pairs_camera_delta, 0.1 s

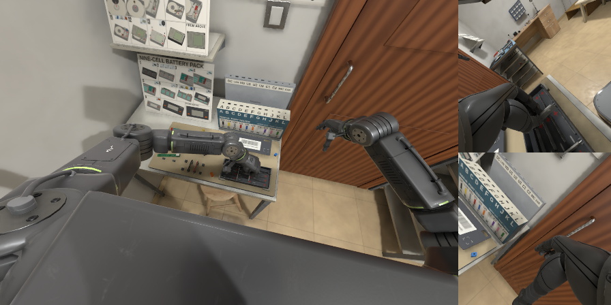R 356 -56 586, 0 50 87, 7 -87 50, 81, tips 13 -10 103, 18 89 104, 3 89 105, -11 90 102, -24 88 86. L 93 91 676, 0 50 87, -97 -21 12, 0, tips 13 -34 104, 19 -44 105, 6 -44 105, -9 -35 47, -18 -35 43. Base. Head 12 60. Camera 695, 0 -50 -87

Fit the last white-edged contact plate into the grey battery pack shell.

R: position x=+0 y=+0 z=+0 | L: position x=+17 y=+6 z=+2 rotation rx=+0.2 ry=+0.3 rz=-0.3 grip=+1 thumb thumb_x=+2 thumb_y=-12 thumb_z=-5 index index_x=-1 index_y=+6 index_z=-3 middle middle_x=-2 middle_y=+7 middle_z=-4 ring ring_x=+0 ring_y=+0 ring_z=+0 little little_x=+1 little_y=+0 little_z=+0 | base forward=+0 left=+0 turn_left=+0.0
